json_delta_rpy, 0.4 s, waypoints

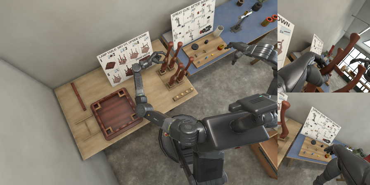R 470 -183 327, 0 0 -100, 100 0 0, 96, tips 15 -12 123, 21 106 124, 4 106 125, -13 107 122, -28 104 102. L 584 199 219, -31 -95 -6, -92 32 -22, 24, tips 15 -26 124, 24 -65 125, 6 -66 125, -10 -41 57, -22 -41 52. Base. Camera 55 494 1181, 31 -6 -95, -18 -98 0

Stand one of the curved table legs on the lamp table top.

{"right": {"position": {"x": -0.1, "y": -0.1, "z": 0.1}, "thumb": {"thumb_x": -0.1, "thumb_y": 0.0, "thumb_z": 0.0}}, "left": {"position": {"x": 18.3, "y": 11.0, "z": 41.8}, "rotation": {"roll": -0.1, "pitch": 0.2, "yaw": 7.8}, "grip": 0.10, "thumb": {"thumb_x": 1.6, "thumb_y": -18.5, "thumb_z": -5.6}, "index": {"index_x": -1.4, "index_y": 10.3, "index_z": -3.0}, "middle": {"middle_x": -0.3, "middle_y": 9.5, "middle_z": -3.3}, "ring": {"ring_x": -0.4, "ring_y": -0.3, "ring_z": -0.2}, "little": {"little_x": 0.6, "little_y": 0.7, "little_z": 0.5}}}
